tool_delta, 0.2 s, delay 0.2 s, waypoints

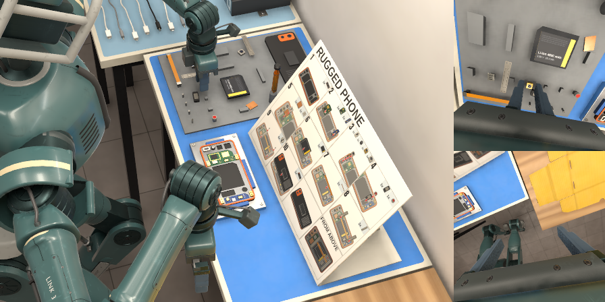R -23 1106 624, 0 100 0, 14 0 -99, 110. L -28 1327 1230, 0 100 0, 30 0 -95, 22. Base. Camera 1360, 2 79 61, 100 -2 0

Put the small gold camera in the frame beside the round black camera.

R500500500 L500500503500499500497 B500500500
